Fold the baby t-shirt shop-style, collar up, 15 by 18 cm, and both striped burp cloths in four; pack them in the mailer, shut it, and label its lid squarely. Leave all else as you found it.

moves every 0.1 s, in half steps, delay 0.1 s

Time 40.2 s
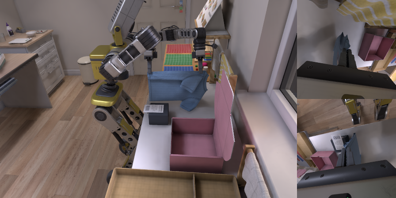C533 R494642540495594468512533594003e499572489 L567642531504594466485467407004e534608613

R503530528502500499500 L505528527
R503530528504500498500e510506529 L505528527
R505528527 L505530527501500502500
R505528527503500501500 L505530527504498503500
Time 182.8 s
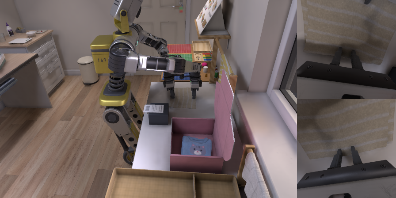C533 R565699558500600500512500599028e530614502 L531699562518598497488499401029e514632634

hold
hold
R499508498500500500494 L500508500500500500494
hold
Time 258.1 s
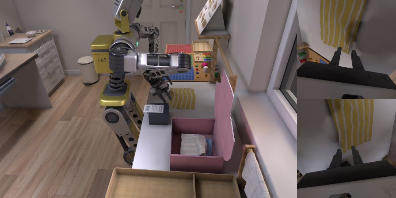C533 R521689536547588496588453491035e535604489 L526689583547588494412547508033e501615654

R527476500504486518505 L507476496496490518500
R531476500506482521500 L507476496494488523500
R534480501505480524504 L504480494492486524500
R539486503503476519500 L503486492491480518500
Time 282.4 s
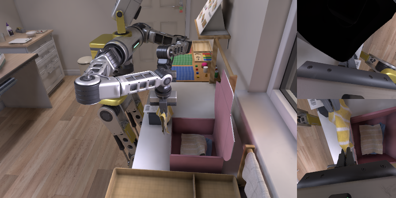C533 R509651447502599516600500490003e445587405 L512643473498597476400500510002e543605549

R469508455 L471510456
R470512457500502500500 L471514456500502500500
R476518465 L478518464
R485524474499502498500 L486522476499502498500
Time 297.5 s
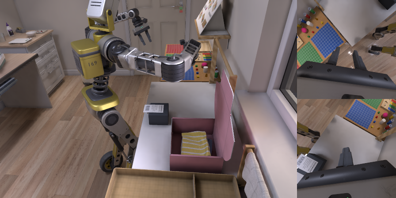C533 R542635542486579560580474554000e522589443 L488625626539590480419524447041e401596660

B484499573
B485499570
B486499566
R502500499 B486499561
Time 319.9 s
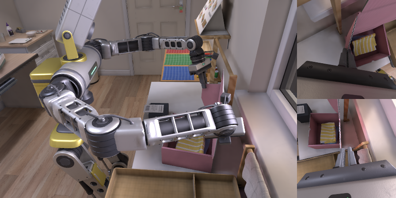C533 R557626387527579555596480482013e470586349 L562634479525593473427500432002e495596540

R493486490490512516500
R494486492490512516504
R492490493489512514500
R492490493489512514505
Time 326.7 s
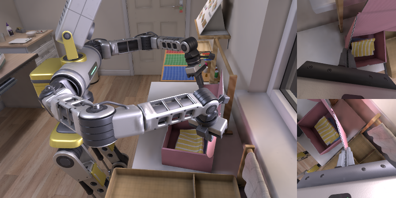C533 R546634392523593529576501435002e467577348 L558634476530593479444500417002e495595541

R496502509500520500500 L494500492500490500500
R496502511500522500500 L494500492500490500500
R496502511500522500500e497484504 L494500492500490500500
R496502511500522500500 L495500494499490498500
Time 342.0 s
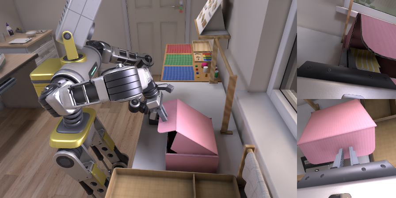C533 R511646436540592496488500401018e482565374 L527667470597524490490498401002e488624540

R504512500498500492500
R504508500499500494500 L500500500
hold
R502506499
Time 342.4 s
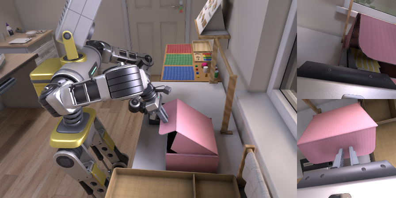C533 R512648436545589495488500401018e482565375 L527667470597524490490498401002e488624540

hold
hold
hold
R502506499500500500500
R504508498499500498500
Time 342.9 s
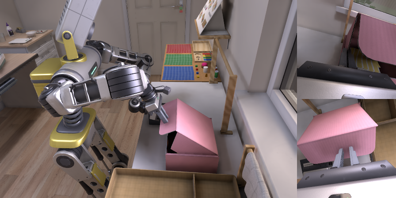C533 R512648436545589495488500401018e482565376 L527667470597524490490498401002e488624540

R505512497500500496500
R508514498499500494500
R510516497498500492500
R510516497497500490500
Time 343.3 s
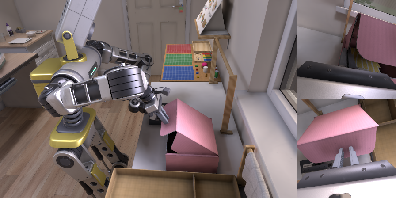C533 R513649436550587495489500401018e483566377 L527667470597524490490498401002e488624540

R512516496496500488500
R514516497498500487500
R514516497498502487500
R514514497498502487500
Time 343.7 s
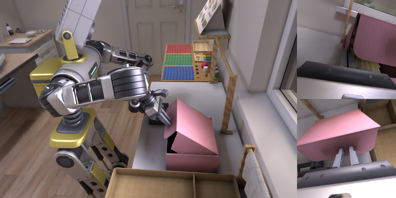C533 R515652436557582494489500401018e485568378 L527667470597524490490498401002e488624540

R514510497498500487500
R514508497499500489500
R513508498498500492500e504502509
R510506497499500494500
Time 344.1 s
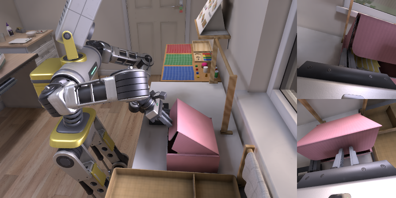C533 R517653436564577493489500401018e486571380 L527667470596524490490498400002e488624540

R508502498
L497500499498502501508
hold
hold
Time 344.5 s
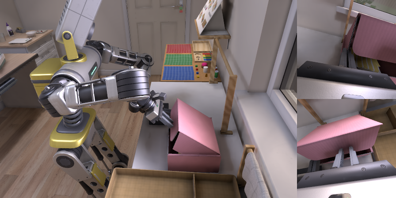C533 R518654436566575493489500401018e487571381 L527667470596525490491498400003e488624540

hold
R502500499498502501500
R498496501499502503500
R496494502500500504500
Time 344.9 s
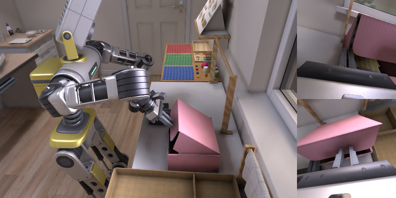C533 R517654436566575492488500401018e487571381 L527666470596525490490498401003e488624540

R496494500
R496494502
R496494502500502500500
R496494502
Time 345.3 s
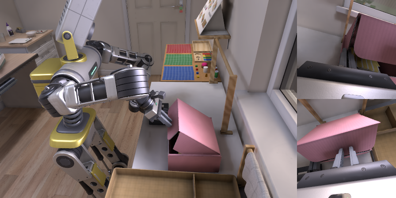C533 R516652436564576492488500401018e486570381 L527666470596525490490498400003e488624540

R496496502
hold
hold
hold
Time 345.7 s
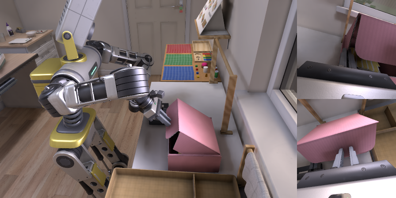C533 R515652436564576492488500401018e486569381 L527666470596525490490498400003e488624540

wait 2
L497502499499502498510
L497502499499502498507
hold
R502500499
L500500500500500500508
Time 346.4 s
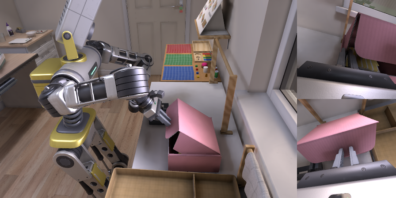C533 R515652436564576492488500401018e486569381 L527667470597524489490498401010e488624541

hold
hold
hold
hold
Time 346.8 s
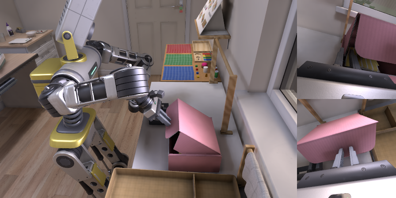C533 R515652436564576492488500401018e486569381 L527667470597524489490498401018e488624540

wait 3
L492500502
L482498504501500502500
L472494507e499498503
L470490508501500502500e500496504
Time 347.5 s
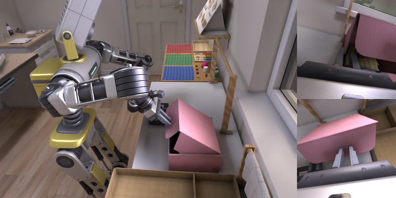C533 R515651436564576492488500401018e486569381 L525666471596524489489498401018e487624541

L480486510503504505500e499486516
L494486519505508511497e497470535
L505484531509514513500e491452554
L509480540510516515497e483440569
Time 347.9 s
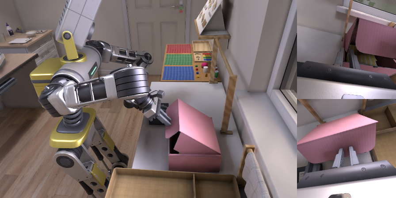C533 R515652436564576492488500401018e486569381 L521663474594530486485500401015e486618549

L510476538510516515500e478438567
L508476530510518515497e478432558
L510472520511520517500e478428549
L512468510513522521500e476430541
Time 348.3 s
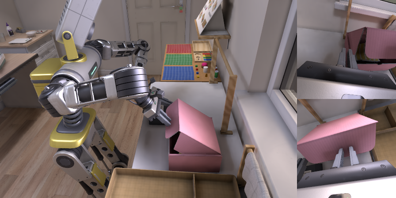C533 R515651436564576492488500401018e486569381 L522659481588541478473505404008e483607559

L514464506513522521500
L518462504513522521497
L519462502513522521500
L521464501513522521500
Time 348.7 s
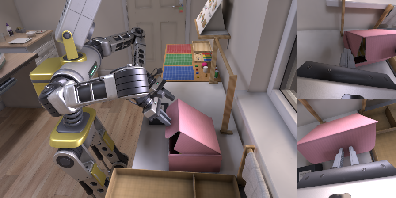C533 R515651436564576492488500401018e486569381 L525651483576556468457509410000e477592567

L522470500513522521500
L521474498513522521500e496448491
L521480494515522521500e503460487
L521486487515524521500e512466479
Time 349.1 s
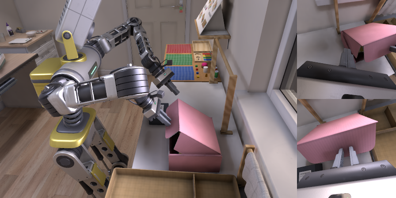C533 R515652436564576492488500401018e486569381 L531643483559572463439509421000e475576566

L521490480513524521500e520464468
L522490473513522521500e528466457
L524490468513522521500
L522492464513522521500
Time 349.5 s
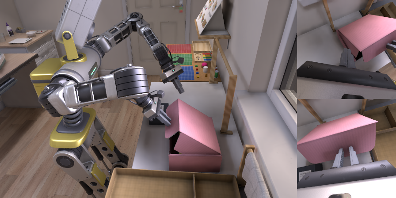C533 R515651436564576492488500401018e486569381 L536640478540583462425506434000e481570557

L521496461513522521500
L517498458513524521500
L513498460512522519500
L510500462511518517500
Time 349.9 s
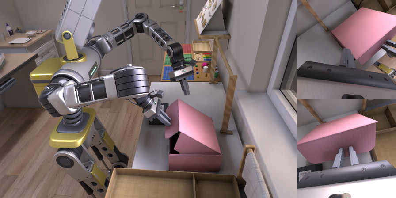C533 R515651436564576492488500401018e486569381 L540639469520591465415499448000e490572544

L509504460509514513500
L505506457507512510500
L504508455506510508500e519506444
L504510453504510509500e517506440
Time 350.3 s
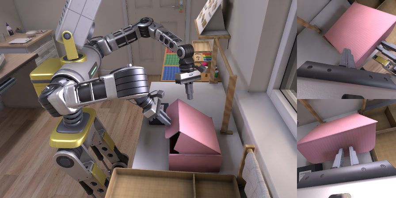C533 R515651436564576492488500401018e486569381 L542639462508595469410494457000e494574535

L503514452504510509500
L504516453506510508500
L505514457505508506500
L510516462505508506500
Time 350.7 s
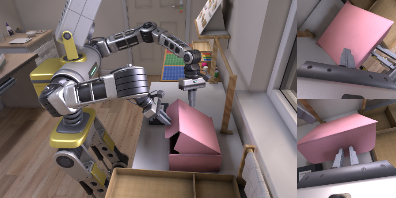C533 R515651436564576492488500401018e486569381 L542642451500596473408489463000e498577521

L513518464
L516522465
L519524470
L519522475
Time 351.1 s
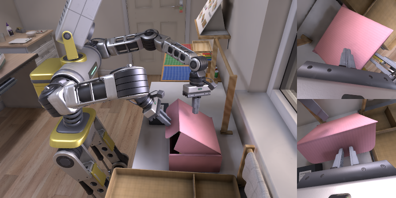C533 R515651436564576492488500401018e486569381 L545647442496597475407487466000e499584507

L516518483
L513512489
L506506495
hold
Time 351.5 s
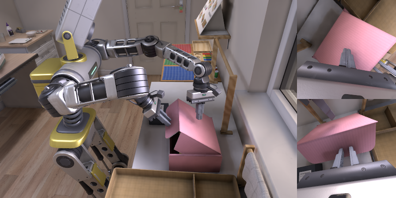C533 R515651436564576492488500401018e486569381 L548650439496597475407487466000e499587501

hold
hold
R502500499 L502502499
R502498499498498501500 L502504499
L499508498498500501500
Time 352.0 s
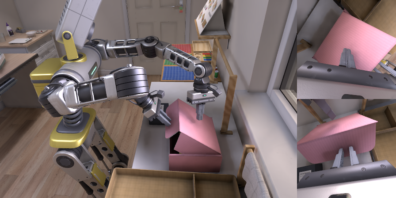C533 R515651436564576492488500401018e486569381 L548651438496597475407488466000e499588501

R499498498500496500500 L497510499
R501498497501496502500 L496510500
R501500497501496502500 L496512500
R502502499 L496512500
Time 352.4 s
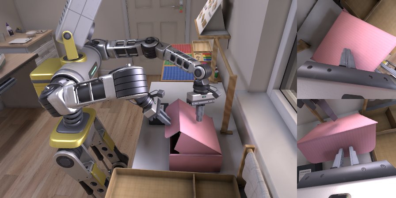C533 R515651436564577494491500400018e485568380 L548652438496597474407487466000e499588502

R500506500 L494512501
R500510500 L494512501
R502512499 L494510501
R504512498 L494508501
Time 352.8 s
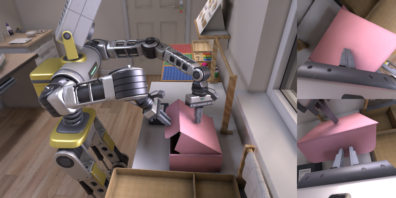C533 R515652436564577494492500400018e485569379 L547655438496597474407487466000e499589503

R504512500499500498500 L496508500
R506512499 L496506500
R506512499 L496506500
R506514499499500498500e504504507 L496506500e502496499
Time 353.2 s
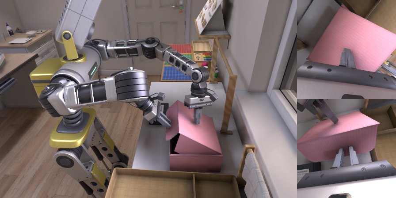C533 R515654435564577494492499400018e486571380 L546656438496597474407487466000e499589504

R506514499 L496506500e500498500
R509514500501500497500 L496506502e502500499
R509514500 L496506502
R508512498 L496506500
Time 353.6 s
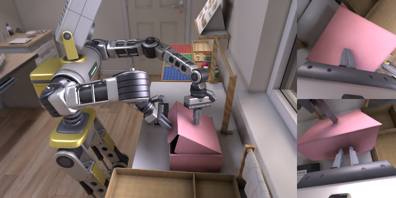C533 R516658435565576495493500400018e487573381 L545657438496597474407487466000e499589504

R506512499 L496506500
R506514499 L496506500
R506514499 L496506500
R508514498 L496508500
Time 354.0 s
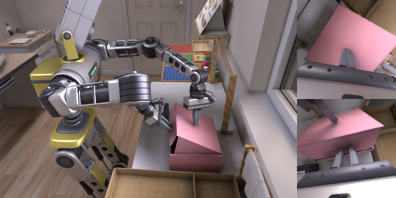C533 R516660435565576495492500400018e488575381 L545658438496597474407487466000e499589505

R507514501 L498508501
R507512501 L498506501
R506510499 L498506501
R504508500
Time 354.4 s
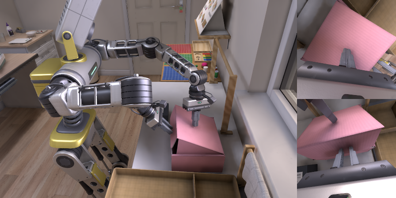C533 R517663435565576495492500400018e489577382 L544659439496597474407487466000e499590505

R504506500 L497504499
hold
hold
hold
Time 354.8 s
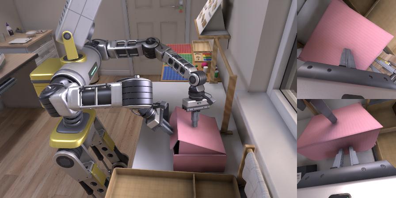C533 R518664435565576495492500400018e489578382 L544660439496597474407487466000e499590505

hold
hold
R502500499
hold
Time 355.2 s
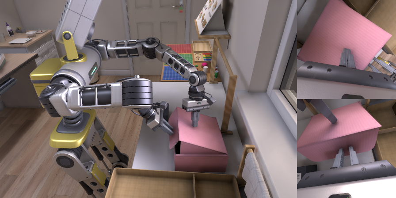C533 R518664435565576495492500400018e489578382 L544660439496597474407487466000e499590505

hold
hold
R502500499 L503496501
R502498499 L507490501
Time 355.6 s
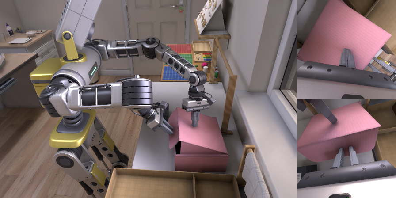C533 R518664435565576495492500400018e489578382 L544660439496597474407487466000e499590505

R503498501499498503500 L512482501499498498500
R503496501 L515480504500496496500
R502496499501498502500 L521486505501494493500
R502496499 L526496507500494491500
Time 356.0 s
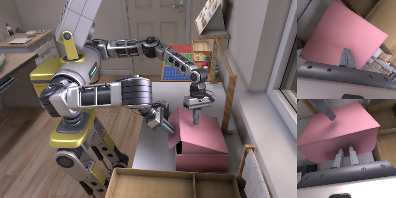C533 R518663435564576495493499400018e488577381 L546656439498597474407489465000e499588505

R502496499 L529504508500492491500
R503496501 L532506511499492489500
R503496501e499490503 L533508512499492489500
R503496501 L535510516500492491500
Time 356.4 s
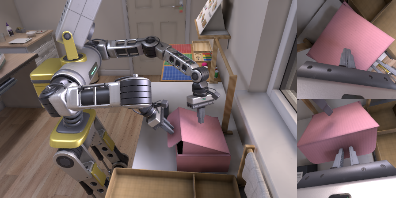C533 R518662435564577496494500400018e488576380 L552657441506596474408495460000e499589505

R500496500 L535510516500492491500e499504498
L534512514499492489500e500502500
R502498499 L532512515499492489500e501506502
R502498499 L532514515499492489500e502510499
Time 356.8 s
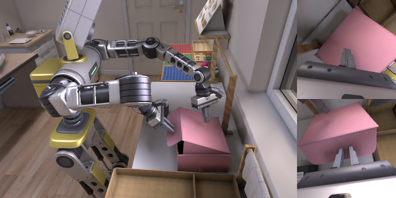C533 R518661435564577496494500400018e488575381 L559659444515596474411501455000e499590505

R502496499 L532514515500492491500e500510496
L530512512500492491500
R500498500 L530514510500494491500
R500498500 L528516511500494491500
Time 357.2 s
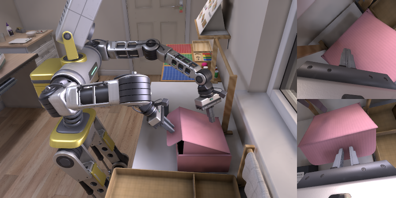C533 R519661435564576496494500400018e487574380 L567662447524594475415508449000e499593504

L529516512498492492500
R503498501 L527518513498492492500
L523518511500494491500
L520516508501494493500
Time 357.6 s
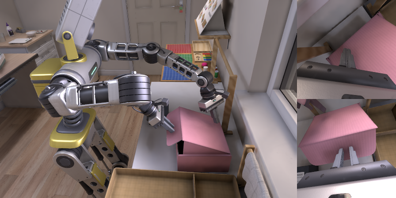C533 R519660435564577496494500400018e487574380 L573666450531592476418513444000e499597503

R500498500 L516510505499496494500
L511508504500498496500
L506504504
L502502499
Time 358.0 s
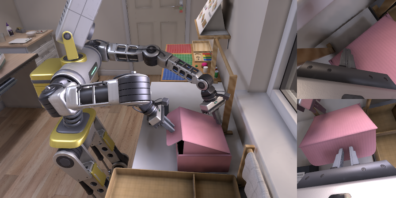C533 R519660435564577496494500400018e487574380 L576668451535591477420516442000e499599502

hold
hold
L502500499
L504502498
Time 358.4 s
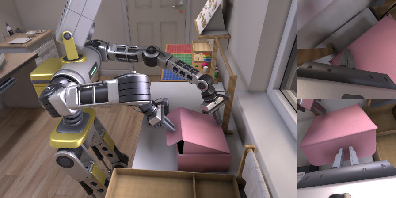C533 R519660435564577496494500400018e487574380 L576668451535591477420516442000e499599501

L503504496
L503504496
L504502496
L504502496
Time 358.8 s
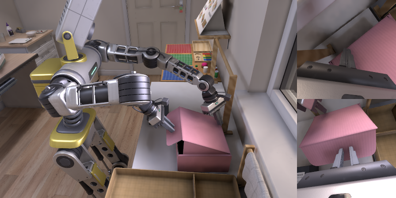C533 R519660435564577496494500400018e487574380 L577669451535591477420516442000e498600500

L504504496
hold
L501502497
hold
